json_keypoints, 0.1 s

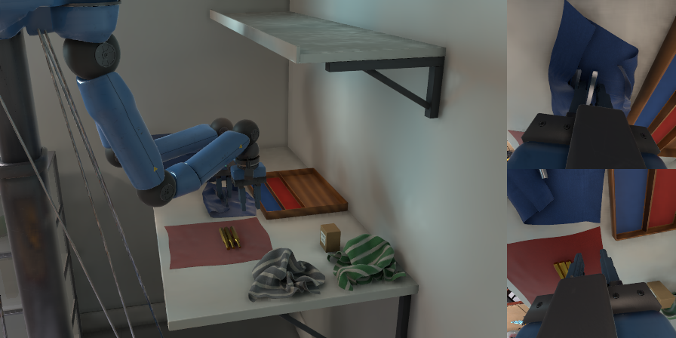R 479 -10 63, 4 0 -100, 100 -7 4, 32. L 454 205 16, 1 0 -100, 99 -14 1, 22. Base. Camera 71 -1374 709, 28 90 -35, 95 -30 -1
{"right": {"points": [473.7, -9.8, 183.0, 452.7, -8.3, 62.0, 504.8, -12.1, 64.2]}, "left": {"points": [452.8, 204.3, 135.8, 474.1, 201.6, 15.9, 432.9, 207.6, 15.7]}, "base": [0.0, 0.0, 0.000]}

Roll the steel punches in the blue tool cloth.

{"right": {"points": [474.1, -9.7, 183.5, 452.6, -8.4, 62.5, 504.7, -12.2, 64.5]}, "left": {"points": [452.6, 204.1, 136.2, 474.1, 201.6, 16.3, 432.9, 207.6, 16.0]}, "base": [0.1, 0.0, 0.000]}
